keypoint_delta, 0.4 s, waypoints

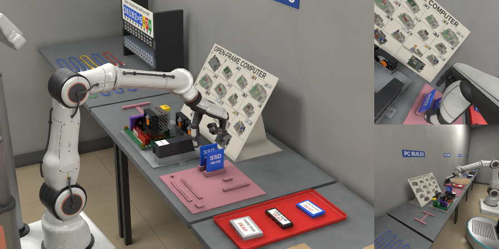R 80 961 1928, 0 100 0, 89 0 45, 55, tips 22 14 177, 22 119 178, 9 62 106, -14 57 94, -30 56 84. Base. Camera 1888, 0 42 91, 100 0 0

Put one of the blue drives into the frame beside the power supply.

R497524500498501498506499502t500500500i500500500m500500500r500500500l500500500 B500500500
